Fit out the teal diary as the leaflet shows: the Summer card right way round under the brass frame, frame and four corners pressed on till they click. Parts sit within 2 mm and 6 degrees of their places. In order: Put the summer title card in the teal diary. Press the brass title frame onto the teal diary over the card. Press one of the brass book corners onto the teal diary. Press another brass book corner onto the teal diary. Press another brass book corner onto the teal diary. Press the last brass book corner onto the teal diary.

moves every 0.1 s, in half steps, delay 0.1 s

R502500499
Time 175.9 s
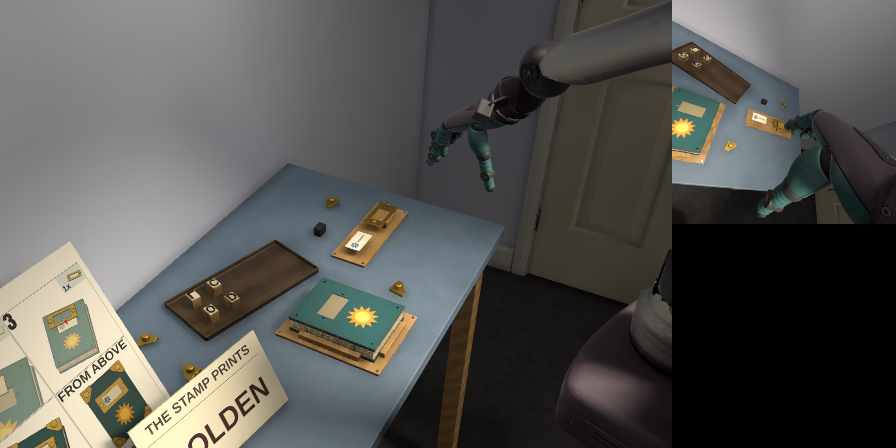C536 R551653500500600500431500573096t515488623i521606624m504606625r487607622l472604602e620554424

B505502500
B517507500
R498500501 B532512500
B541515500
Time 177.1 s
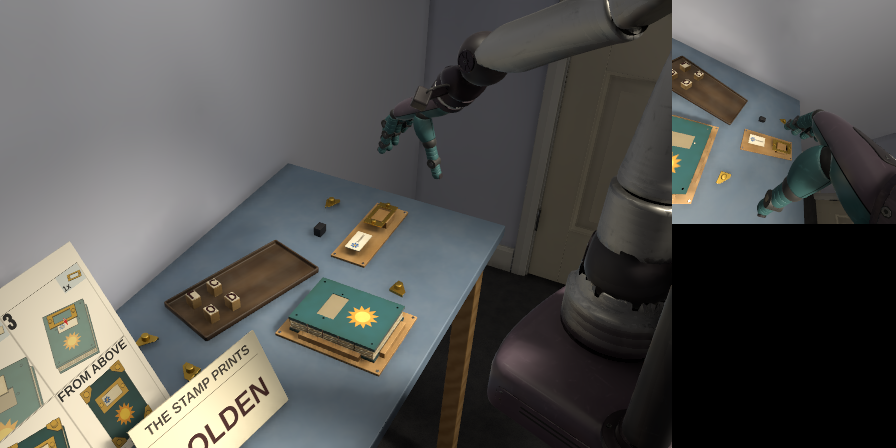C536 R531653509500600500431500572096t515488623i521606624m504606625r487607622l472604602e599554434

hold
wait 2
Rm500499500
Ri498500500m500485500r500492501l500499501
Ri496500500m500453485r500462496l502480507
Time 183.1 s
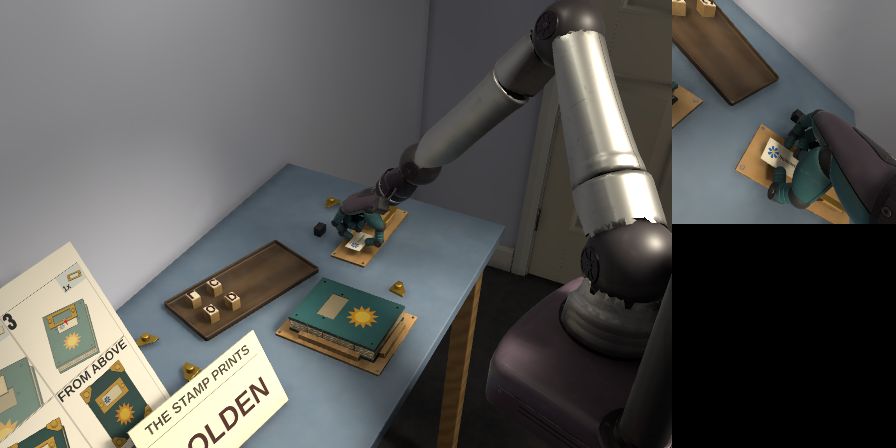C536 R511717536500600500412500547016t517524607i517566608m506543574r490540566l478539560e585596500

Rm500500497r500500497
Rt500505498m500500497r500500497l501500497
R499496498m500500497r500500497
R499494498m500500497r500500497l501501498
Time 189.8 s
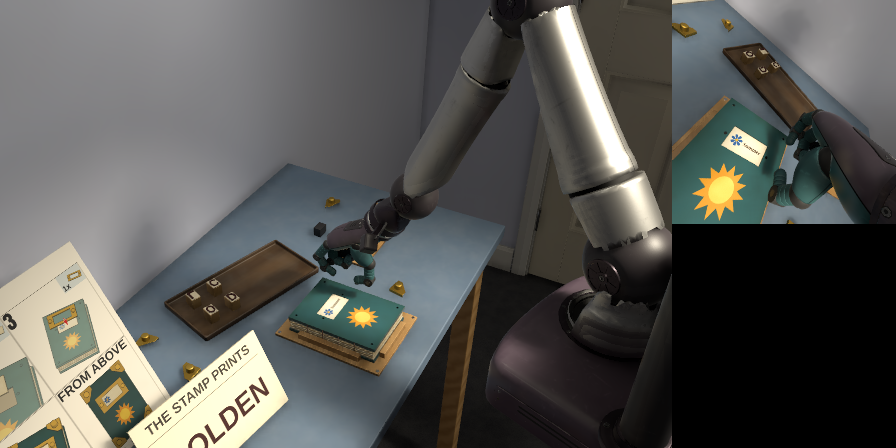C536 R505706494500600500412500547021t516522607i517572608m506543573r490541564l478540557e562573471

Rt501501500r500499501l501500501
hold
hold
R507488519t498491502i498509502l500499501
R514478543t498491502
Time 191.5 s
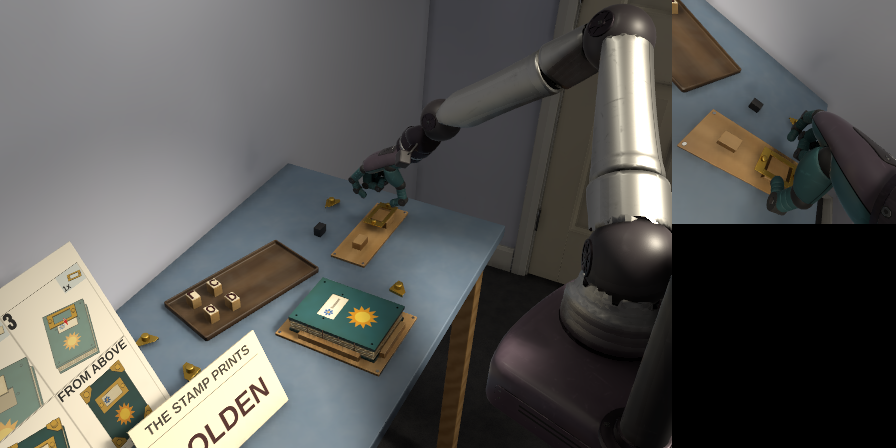C536 R522704554500600499412500548034t515513610i516580611m506543574r490540566l478539560e604598501

R510532524
R503518510
R501506502
hold
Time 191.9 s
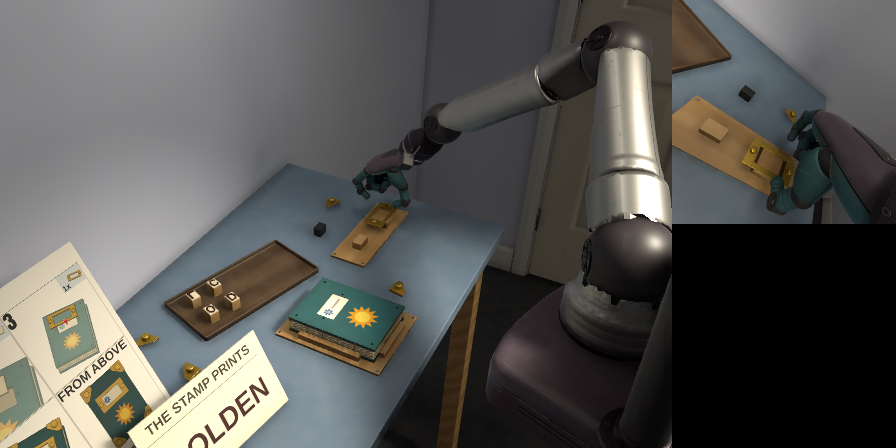C536 R523709559500600499412500548034t515513610i516580611m506543574r490540566l478539560e606606504

hold
hold
R501518497
R501536497500498500500
R501546495
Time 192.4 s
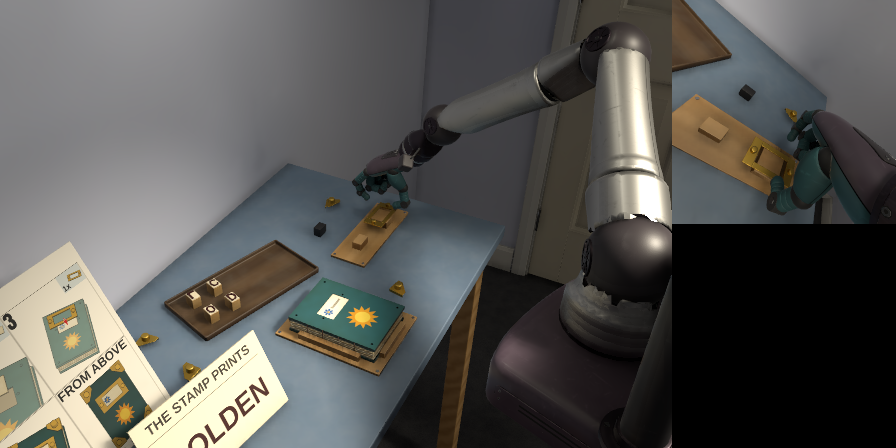C536 R523711559500600500412500548034t515513610i516580611m506543574r490540566l478539560e605606505

R501542497500496500500
R501528497
R501514497
hold
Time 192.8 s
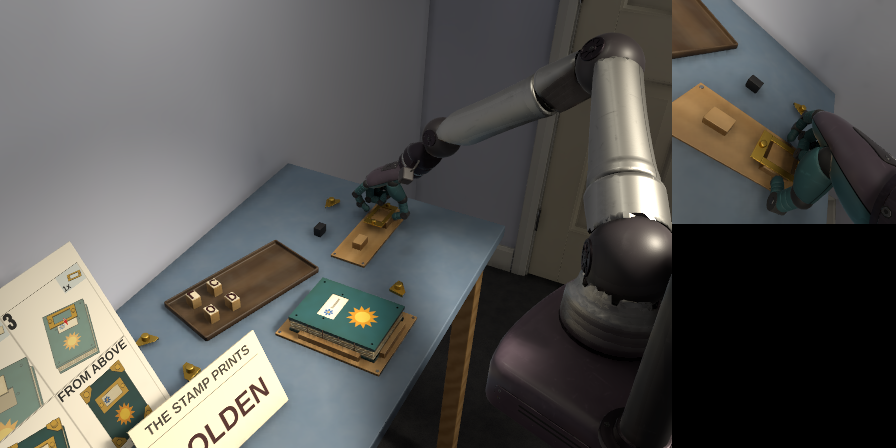C536 R523717559500600499411500546034t515513610i516580611m506543574r490540566l478539560e605611507

hold
hold
Rt501505497i501495497
hold
hold
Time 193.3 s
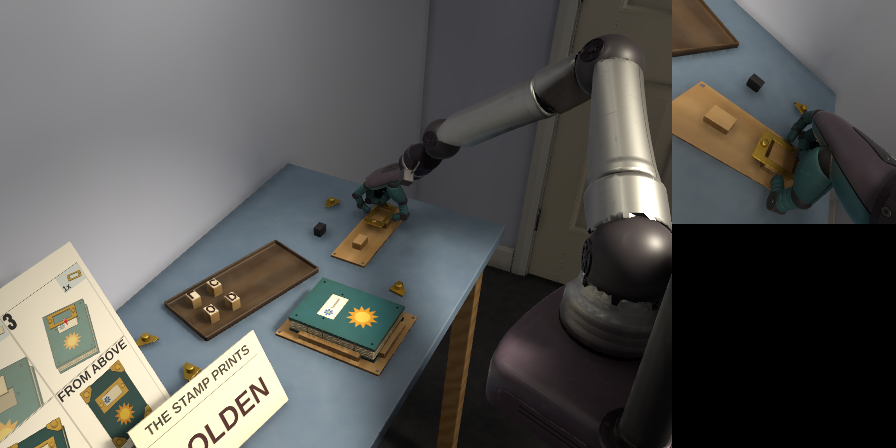C536 R523718559500600500411500546030t516515608i516578609m506543574r490540566l478539560e605612507

Rt500503499i500495500
Rt500505500i500495500
Rt500500499i501495500
Rt500502499i500498499
Rt500507498i501494497m500500498r500501498l501501498
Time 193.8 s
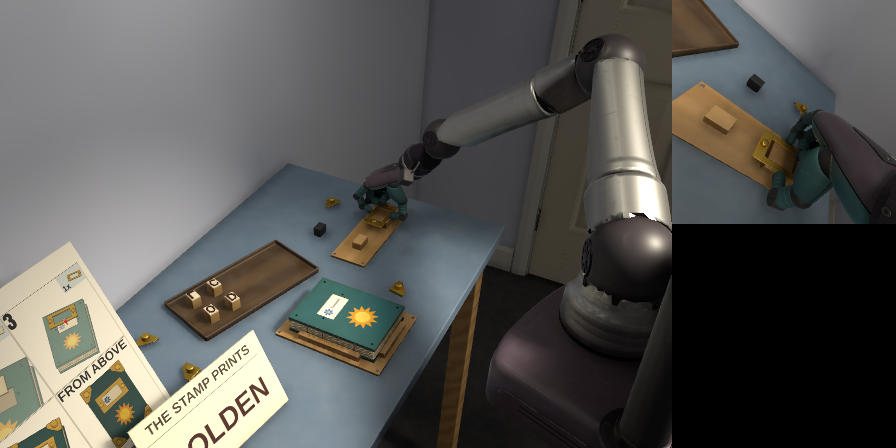C536 R523717559500600500411500546026t517518607i517573608m506543574r490540566l478539560e605612507

Rt500511498i501490496m500500497r500500497
Rt501512497i502488495m500500497l501500497
Rm500500497r500500497l501500497
R499494498m500500497r500500497
R499492498m500500497l500500498
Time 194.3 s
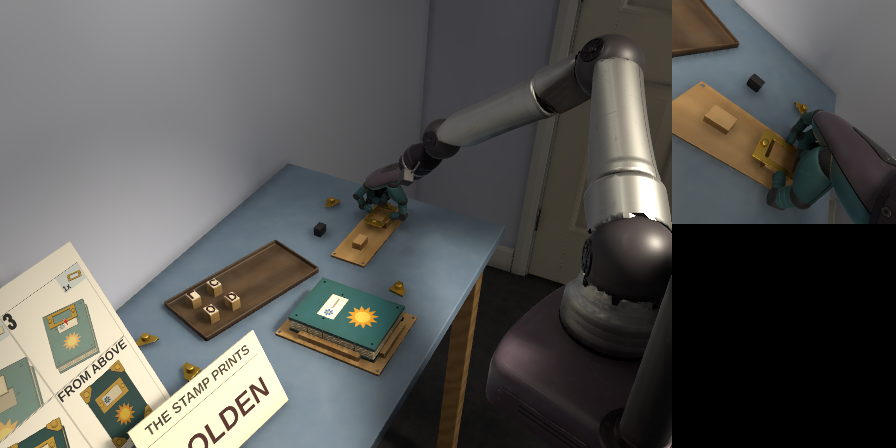C536 R524717559500600499411500546025t516519607i516574608m506543570r490540563l479539557e605612507

R499486498m500500497r500500497l500500498
R499474498
R499456498m500500497r500501497l500501498
R495442484t500513496i501491498m500500497l500501498
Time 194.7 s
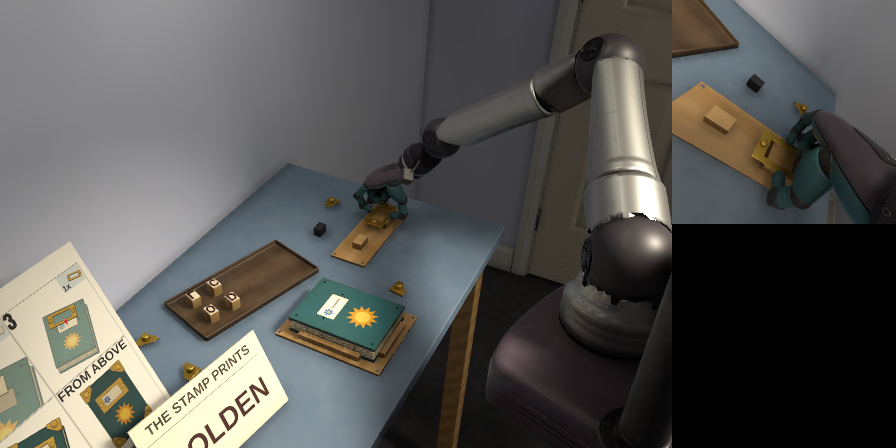C536 R524716559500600499411500546023t517519607i517570606m506543567r490540559l479539554e605611507

R490436460r500501498
R478438425m500501498r500501498l500501498
R465452388i502489496
R457472362i502489495r500501499l500501499
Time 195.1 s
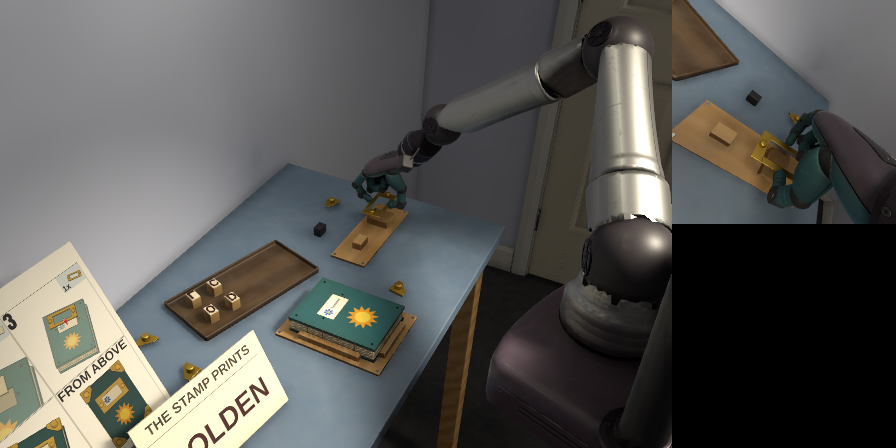C536 R522707554500600500411500546022t516520607i517572608m506544564r490541557l478541552e605602503

R452486349
R451494345498502501500
R452498342m500501499r499501500
R452498342
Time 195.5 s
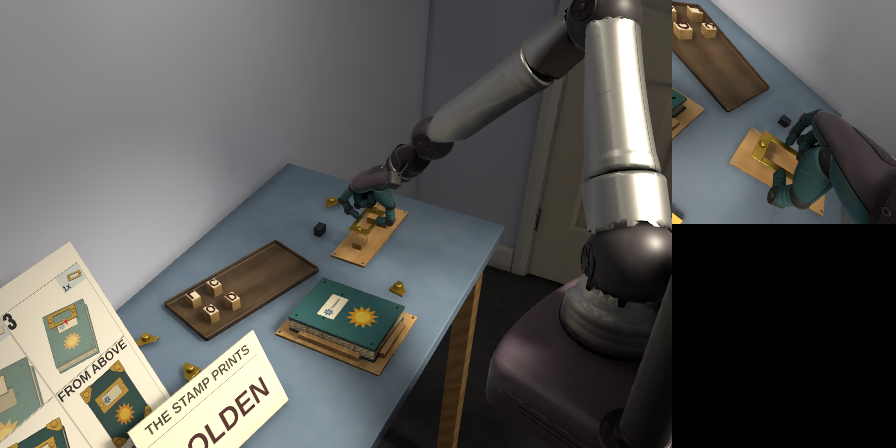C536 R514704532500600500411500546023t516520607i517572608m506544563r490542556l478542551e592586494

R452498342
R453496348
R456498356
R461502369
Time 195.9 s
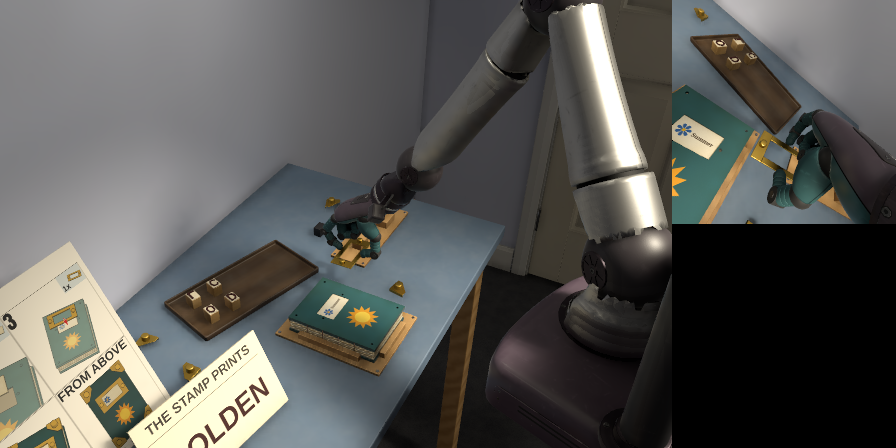C536 R506704507499600499412500547023t516520607i517572608m506545562r490543556l478542551e572576479

R467510387
R473520412
R483530440
R491530466
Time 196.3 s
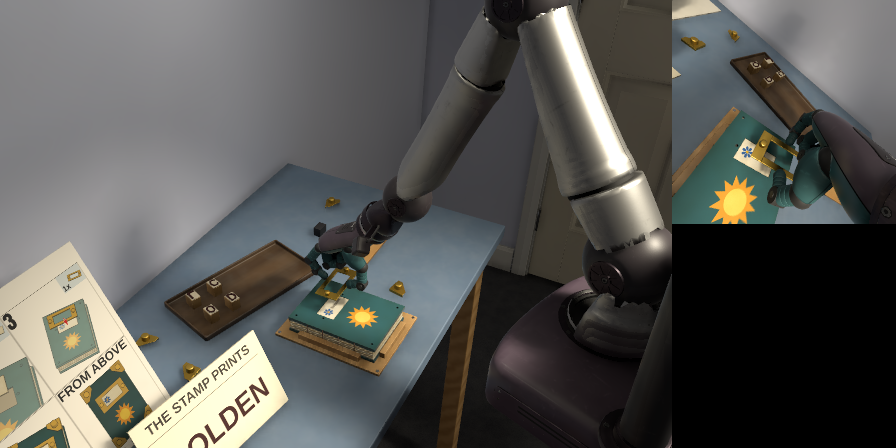C536 R501705489499600499412500547023t516520607i517572608m506545562r490543556l478542551e558572466

R498522485
hold
hold
hold
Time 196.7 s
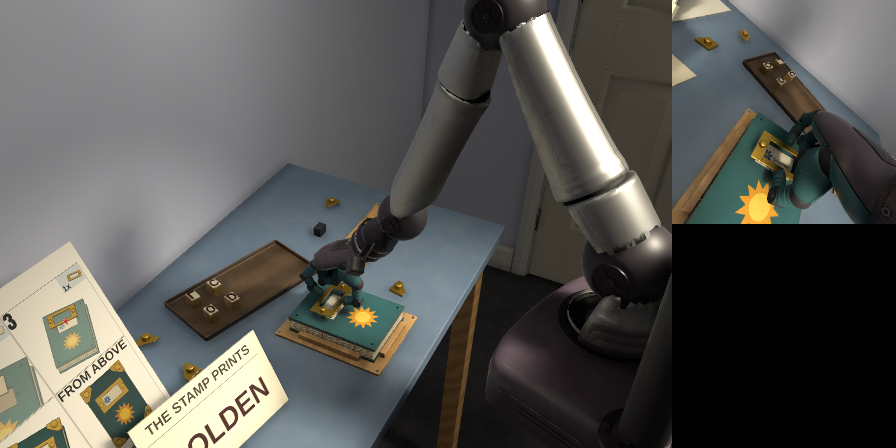C536 R499709484499600499412500547023t516520607i517572608m506545562r490543556l478542551e553575465

hold
R503506501498498504500
R503514501495498508500
R503514501496498509500
R502510499
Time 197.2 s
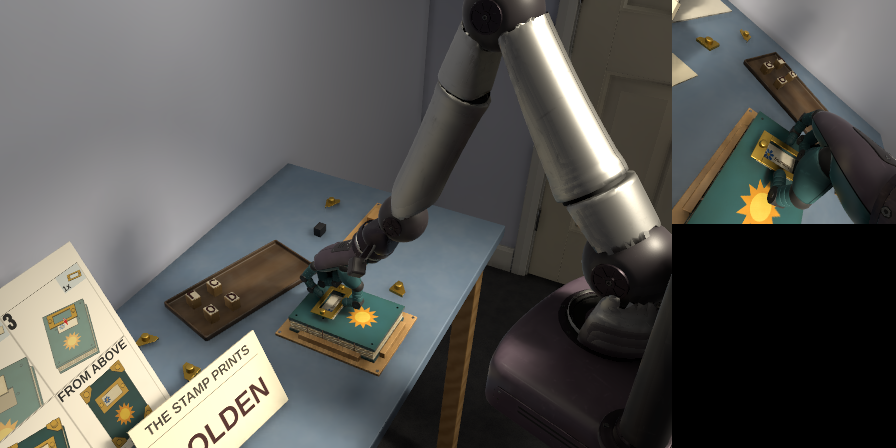C536 R499710484498600498411499546023t516520607i517572608m506545562r490543556l478542551e553576467

R503506498
R504502500
R503502501
R500500500
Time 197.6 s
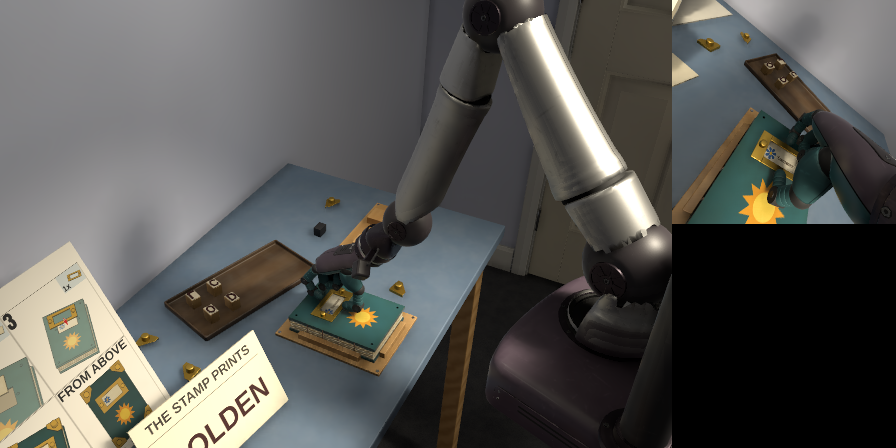C536 R499712483495600497411497546023t516520607i517572608m506545562r490543556l478542551e554577470

R499500498
hold
R501500497
R502500496
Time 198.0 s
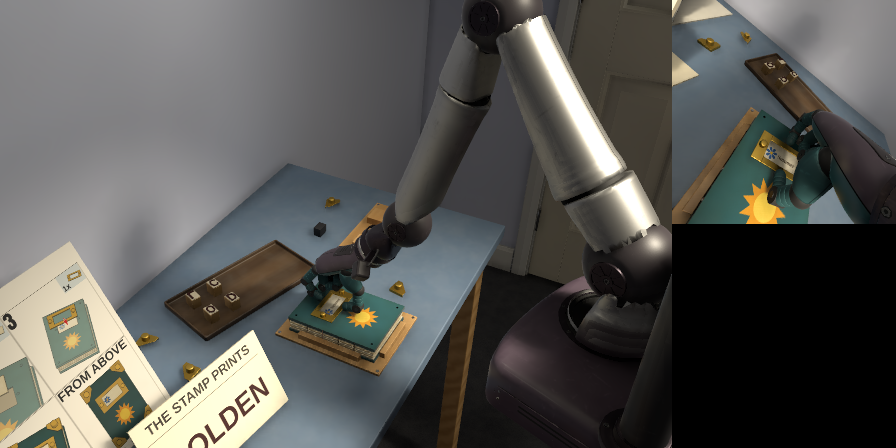C536 R499712483495600497411497546023t516520607i517572608m506545562r490543556l478542551e553578470

R503500498
R504500500
hold
R504500502
hold
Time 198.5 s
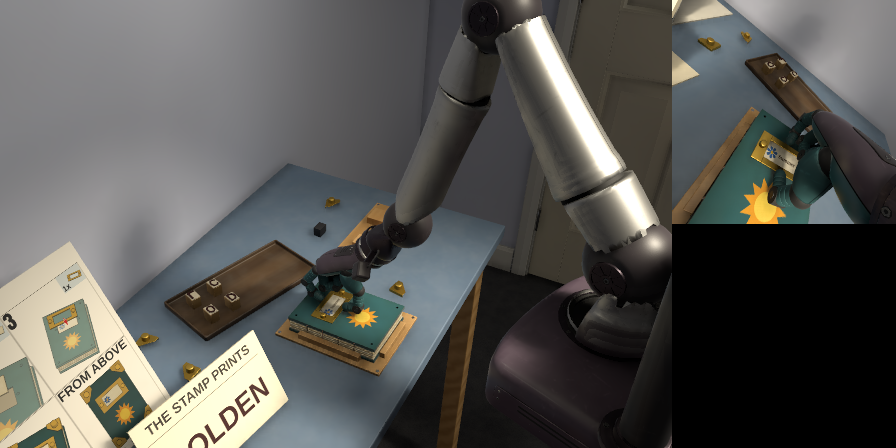C536 R499712483495600497411497546023t516520607i517572608m506545562r490543556l478542551e553578470

R500498500
hold
hold
Rt502511496
hold
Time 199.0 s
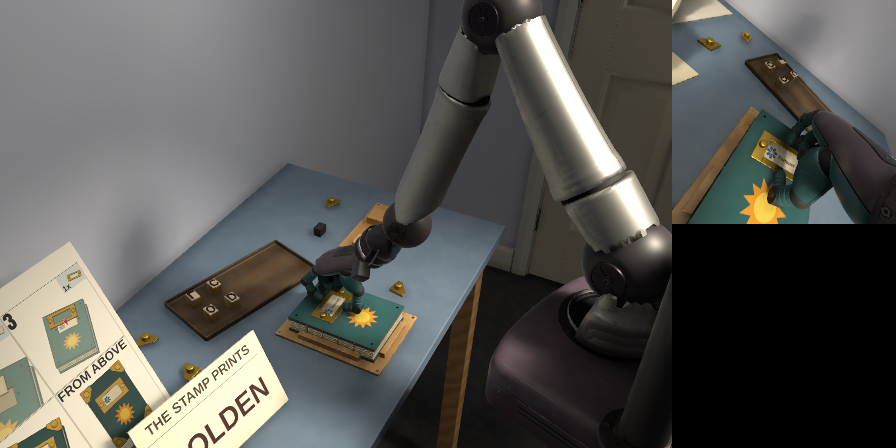C536 R499712483495600497411497546023t516520607i517572608m506545562r490543556l478542551e553578470

hold
R502504499t502517494i503484493m500500501
R502510499t502521492i503481491
R502516499t502522491i503479490
R502520499
